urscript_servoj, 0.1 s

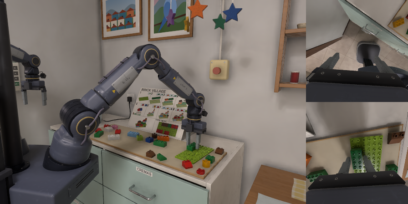R joints 35 36 -21 76 0 54 -21, 385 -596 35, 0 1 -100, -50 -87 -1, 40. L joints -18 2 -15 111 -21 69 11, 358 259 213, 0 0 -100, 0 -100 0, 110. Torso joints 536. Base. Camera -544 -595 400, 96 21 -17, 21 -98 0
servoj([0.6113, 0.6301, -0.3697, 1.3346, 0.0025, 0.9371, -0.3649]) # right
rq_move(161) # right
servoj([-0.3075, 0.0301, -0.2565, 1.9424, -0.3668, 1.2124, 0.1885]) # left
rq_move(0) # left
set_torso([0.536])
set_base([0.000, 0.000, 0.0000])

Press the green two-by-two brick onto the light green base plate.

servoj([0.6115, 0.5730, -0.3762, 1.3312, -0.0079, 0.9942, -0.3793]) # right
servoj([-0.3076, 0.0297, -0.2564, 1.9435, -0.3671, 1.2118, 0.1889]) # left
